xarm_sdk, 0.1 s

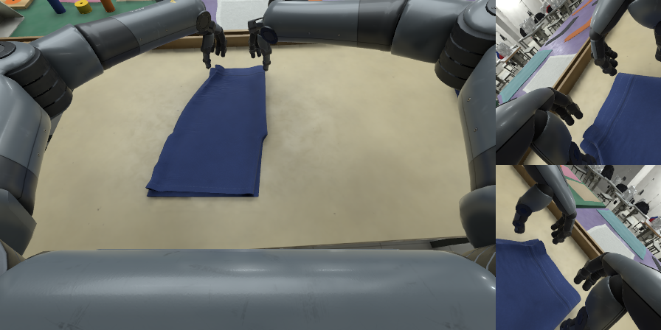R 721 -41 84, -6 -2 -100, 92 38 -6, 58, tips 17 9 124, 27 84 125, 6 84 125, -16 85 121. L 746 109 71, -6 2 -100, -90 44 6, 59, tips 17 -9 124, 27 -84 125, 6 -85 124, -16 -85 121. Base. Head 0 62. Camera 115 0 511, 47 0 -88, 0 -100 0
right.set_servo_cartesian([720.7, -40.6, 83.5, -176.5, 0.0, 112.2])
right.set_gripper_position(517)
right.move_thumb(16.7, 9.4, 123.7)
right.move_index(27.0, 84.4, 124.8)
right.move_middle(5.6, 84.3, 124.6)
right.move_ring(-16.0, 84.7, 121.1)
left.set_servo_cartesian([746.3, 109.2, 70.6, 176.3, -0.3, -116.1])
left.set_gripper_position(521)
left.move_thumb(16.6, -9.1, 123.6)
left.move_index(27.0, -84.2, 124.5)
left.move_middle(5.6, -84.6, 124.4)
left.move_ring(-16.0, -84.7, 121.1)
base.move(0.0, 0.0, 0.0)
head.move(0.0, 62.0)

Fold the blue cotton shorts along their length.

right.set_servo_cartesian([739.6, -36.6, 68.2, -176.8, 0.2, 112.1])
right.set_gripper_position(527)
right.move_thumb(16.8, 9.4, 123.7)
right.move_index(26.8, 84.3, 124.8)
right.move_middle(5.6, 85.0, 124.7)
right.move_ring(-15.8, 84.6, 121.1)
left.set_servo_cartesian([751.1, 100.4, 60.3, 176.6, -0.2, -115.9])
left.set_gripper_position(533)
left.move_thumb(16.7, -8.3, 123.6)
left.move_index(26.9, -85.1, 124.5)
left.move_middle(5.6, -84.9, 124.4)
left.move_ring(-15.8, -85.0, 121.1)
